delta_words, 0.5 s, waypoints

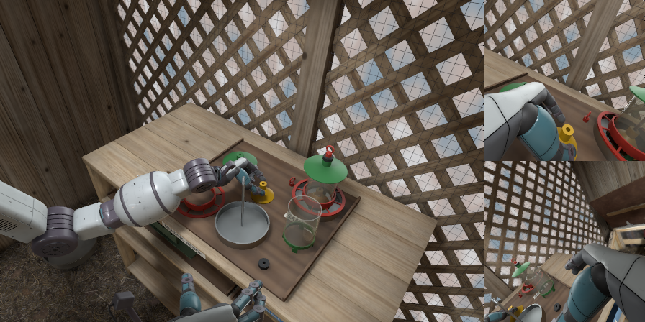R -28 599 329, 13 47 87, 99 0 -15, 119, tips 21 -14 152, 30 130 154, 6 130 155. L 81 764 790, 76 65 -7, -9 -1 -100, 28, tips 21 -24 153, 22 -92 154, 9 -55 93. Base. Camera 823, 1 64 77, 100 -2 0

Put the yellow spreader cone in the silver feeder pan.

R right 0t500500500i500500500m500500500 L right 0 close 10t500493500i501508500m500500501 B500500500
